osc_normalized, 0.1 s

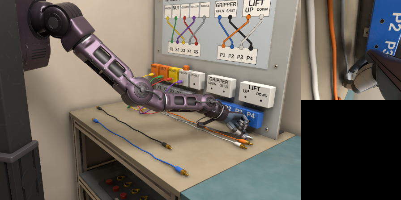R 314 -739 11, -29 -71 -64, 93 -38 0, 3, tips 13 27 104, 13 48 105, 6 36 59, -9 34 53, -17 33 48. Base. Camera -652 -627 408, 93 25 -28, 26 -97 1

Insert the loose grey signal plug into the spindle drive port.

[0.000, 0.000, 0.000, 0.000, 0.000, 0.000, 1.00, 0.000, 0.000, 0.000, 0.000, 0.000, 0.000, 0.000, 0.000, 0.000, 0.000, 0.000, 0.000, 0.000, 0.000, 0.000, 0.000, 0.000, 0.000]
